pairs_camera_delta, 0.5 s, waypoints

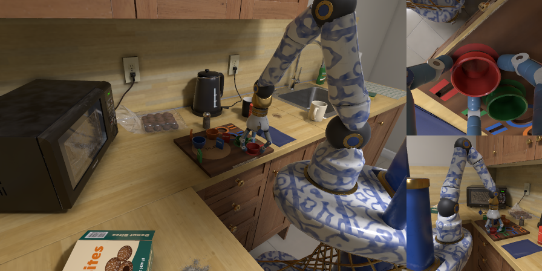R 208 46 968, -4 87 50, -80 -33 51, 59, tips 0 -37 146, 34 20 146, -31 17 146. Base. Camera 543, 4 -87 -49

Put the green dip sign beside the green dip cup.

position x=-39 y=-36 z=-36 rotation rx=-0.1 ry=-7.7 rz=-5.1 grip=-22 thumb thumb_x=+0 thumb_y=+13 thumb_z=+1 index index_x=-11 index_y=-6 index_z=+0 middle middle_x=+9 middle_y=-5 middle_z=+1 | base forward=+0 left=+0 turn_left=+0.0
